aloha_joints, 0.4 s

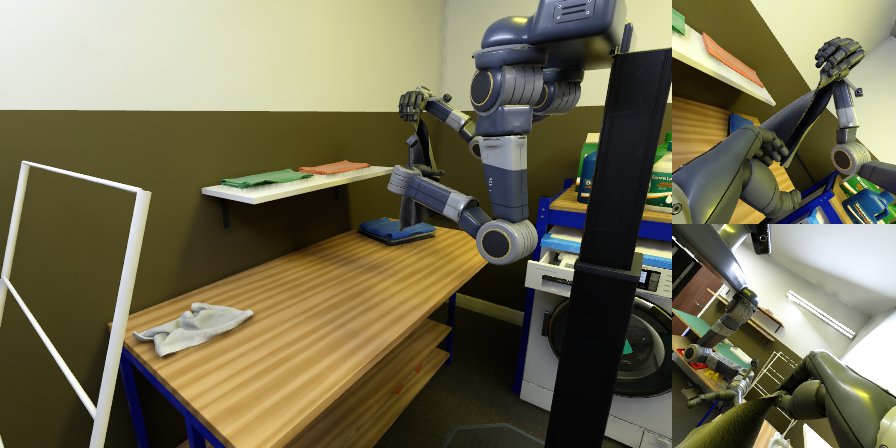R joints 32 65 -35 68 125 -107 -60, 456 -114 1358, -23 63 -74, -25 70 67, 0, tips 14 40 125, 19 53 126, 5 51 125, -13 47 121, -27 49 109. L joints -34 -4 23 108 80 -65 14, 356 -66 1196, -36 -93 -10, -93 37 0, 50, tips 15 -15 124, 21 -80 125, 4 -79 125, -13 -80 122, -28 -82 109. Torso joints 789. Base. Camera -153 973 1354, 64 -72 -28, -75 -66 -3
[-0.594, -0.073, 0.405, 1.880, 1.392, -1.138, 0.243, 0.52, 0.015, -0.015, 0.124, 0.021, -0.080, 0.125, 0.004, -0.079, 0.125, -0.013, -0.080, 0.122, -0.028, -0.082, 0.109, 0.551, 1.128, -0.608, 1.181, 2.174, -1.867, -1.052, 0.00, 0.014, 0.040, 0.125, 0.019, 0.053, 0.126, 0.005, 0.051, 0.125, -0.013, 0.047, 0.121, -0.027, 0.049, 0.109, 0.789, 0.000, 0.000, 0.000]

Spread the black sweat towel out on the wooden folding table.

[-0.594, -0.072, 0.405, 1.880, 1.392, -1.138, 0.243, 0.52, 0.015, -0.015, 0.124, 0.021, -0.080, 0.125, 0.004, -0.079, 0.125, -0.013, -0.080, 0.122, -0.028, -0.082, 0.109, 0.551, 1.128, -0.608, 1.181, 2.174, -1.867, -1.052, 0.00, 0.019, 0.072, 0.110, 0.020, 0.033, 0.118, 0.005, 0.043, 0.121, -0.013, 0.047, 0.121, -0.027, 0.048, 0.109, 0.789, 0.000, 0.000, 0.000]
